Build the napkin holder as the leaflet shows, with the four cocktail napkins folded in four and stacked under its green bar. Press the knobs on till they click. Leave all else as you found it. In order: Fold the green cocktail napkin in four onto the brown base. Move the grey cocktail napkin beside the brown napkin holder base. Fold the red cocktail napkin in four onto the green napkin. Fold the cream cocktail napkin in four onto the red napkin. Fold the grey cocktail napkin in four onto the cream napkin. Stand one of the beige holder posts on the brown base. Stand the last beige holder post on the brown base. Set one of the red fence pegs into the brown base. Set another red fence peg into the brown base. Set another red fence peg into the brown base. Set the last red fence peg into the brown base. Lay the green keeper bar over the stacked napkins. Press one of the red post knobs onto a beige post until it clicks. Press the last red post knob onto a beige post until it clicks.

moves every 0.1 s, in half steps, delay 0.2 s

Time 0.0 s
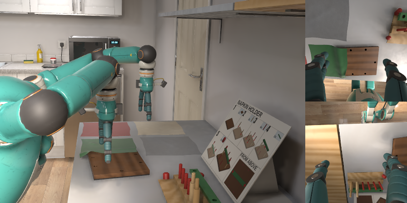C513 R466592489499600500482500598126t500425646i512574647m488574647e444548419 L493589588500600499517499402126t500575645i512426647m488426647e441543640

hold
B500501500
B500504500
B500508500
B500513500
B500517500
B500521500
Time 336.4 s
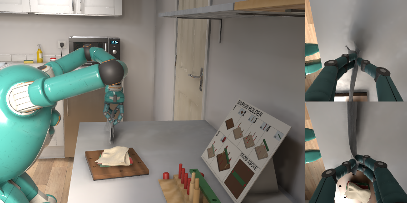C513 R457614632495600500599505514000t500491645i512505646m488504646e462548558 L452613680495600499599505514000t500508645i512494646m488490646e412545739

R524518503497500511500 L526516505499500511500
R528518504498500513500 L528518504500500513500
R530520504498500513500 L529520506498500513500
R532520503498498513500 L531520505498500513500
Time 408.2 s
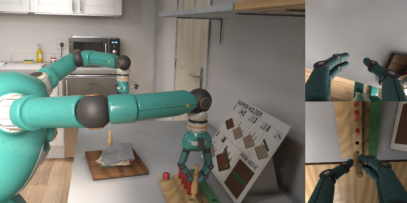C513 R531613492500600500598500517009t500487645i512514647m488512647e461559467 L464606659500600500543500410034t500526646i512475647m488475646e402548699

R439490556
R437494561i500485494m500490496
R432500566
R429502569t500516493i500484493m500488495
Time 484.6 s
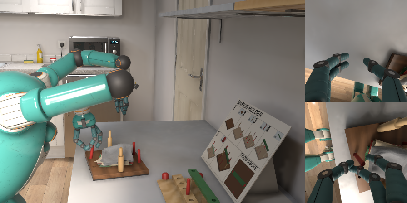C513 R437625579516599507597484517008t500484644i512532647m488488638e473549517 L464606659500600500543500410034t500526646i512475647m488475646e402548699

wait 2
R499498498
R499494496
R501486496
R501478498
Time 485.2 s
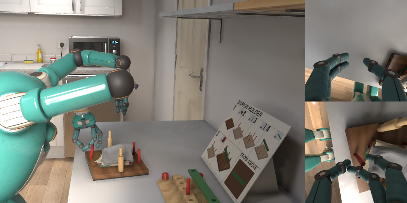C513 R437625578515599507597484517014t500478645i512532647m488486636e473549517 L464606659500600500543500410034t500526646i512475647m488475646e402548699

R504474501
R507474502
R504482501
hold
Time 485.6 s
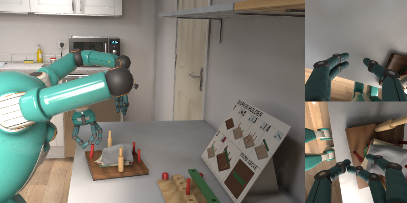C513 R438620578516599507597483517014t500478646i512532647m488486635e472546515 L464606659500600500543500410034t500526646i512475647m488475646e402548699

hold
hold
R505498503499500504500i500489500m500531511
R510496505496500507500
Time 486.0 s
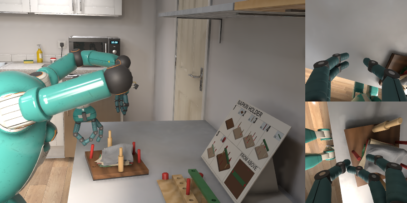C513 R438619578515599507597484517014t500478646i512532647m488486635e472545514 L464606659500600500543500410034t500526646i512475647m488475646e402548699

R512496507496500507500m500530509
R512496505496500507500m500515503
R514494504496500507500
R514494504497500509500
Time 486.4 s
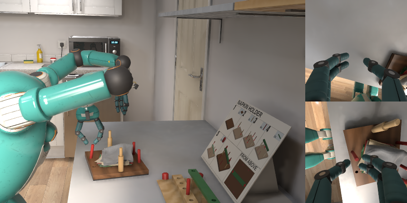C513 R440618579510599504598489517025t500478646i512521647m488518647e472546513 L464606659500600500543500410034t500526646i512475647m488475646e402548699

R512496505497500509500
R512496507496500507500
R512494507496500507500
R510494505498500507500
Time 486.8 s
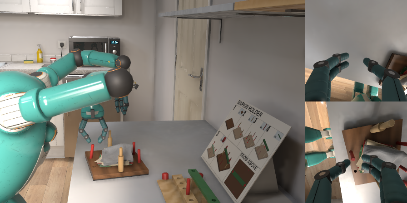C513 R442617580504600502598496517026t500477646i512521647m488521647e472548512 L464606659500600500543500410034t500526646i512475647m488475646e402548699

R507498502
hold
R500500500
hold
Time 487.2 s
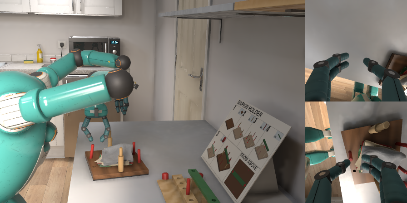C513 R444616581500600501598500517026t500477646i512521647m488521647e473548512 L464606659500600500543500410034t500526646i512475647m488475646e402548699

R500500500
R506504498
R512508499
R514510498
R512510499
R506510498
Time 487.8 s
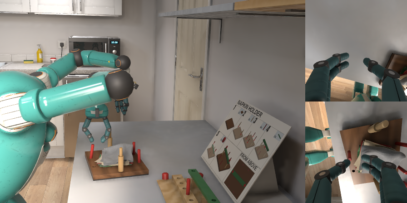C513 R445617581500600500598500518026t500477646i512521647m488521647e473549511 L464606659500600500543500410034t500526646i512475647m488475646e402548699

R502508499
R500508500
Re499496502
R498506501498500501500
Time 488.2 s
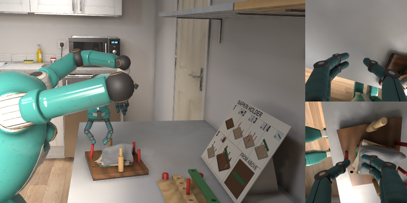C513 R447618581500600501598500517026t500478646i512521647m488521647e473551510 L464606659500600500543500410034t500526646i512475647m488475646e402548699

R496506501
R494506500
R492506500t500499501
R492506500t500498501
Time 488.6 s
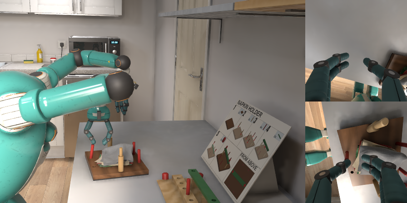C513 R446619581500600500598500517024t500479645i512521647m488521647e473550511 L464606659500600500543500410034t500526646i512475647m488475646e402548699

R492504502
R492504502t500496502
R492504500t500495502
R494504500
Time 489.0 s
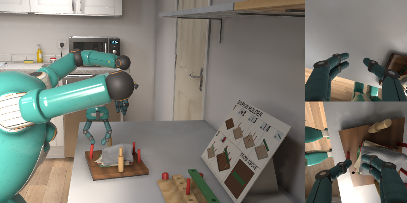C513 R445619581500600500598500517023t500481644i512521647m488521647e473550512 L463606659500600500543500410034t500526646i512475647m488475646e402548699

Rt500494502
hold
hold
hold
